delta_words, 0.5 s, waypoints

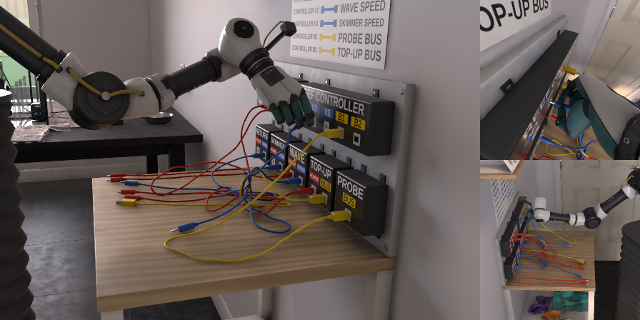R 133 185 953, 45 88 16, 33 0 -94, 0, tips 12 36 105, 18 56 109, 7 45 62, -10 43 56, -22 42 51. Base. Camera 373, 0 26 97, 100 -1 0

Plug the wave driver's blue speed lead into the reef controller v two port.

R right 3 up 1 away 1 tipaway 0t510524483i506476479m500500500r500499501l500500500 B500500500
